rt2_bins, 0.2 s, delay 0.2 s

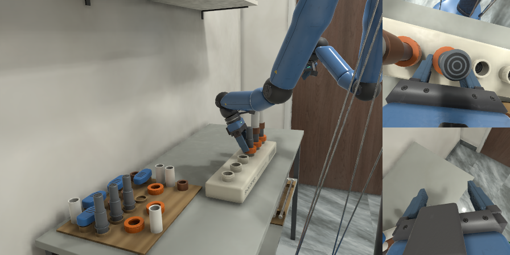R 489 -398 347, 65 -29 -71, -40 -91 0, 94. L 448 68 102, -42 -18 -89, -39 92 0, 58. Base. Camera -314 1080 542, 71 -65 -27, -68 -73 -5

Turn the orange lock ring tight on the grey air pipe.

0 128 128 128 128 128 128 0 128 128 128 128 128 128 66 128 128 128
